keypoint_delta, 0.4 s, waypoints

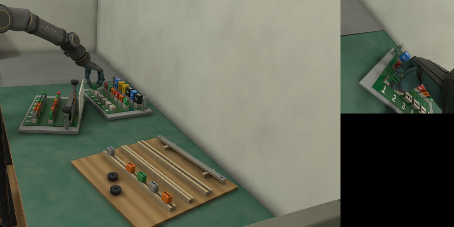R -264 539 1479, 1 100 -1, 87 0 50, 14, tips 11 26 104, 18 52 105, 8 53 105. Base. Camera 590, 4 39 92, 99 -11 0

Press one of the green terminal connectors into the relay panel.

R511431460488500493513500507t501493501i501508500m500507500 B500500500
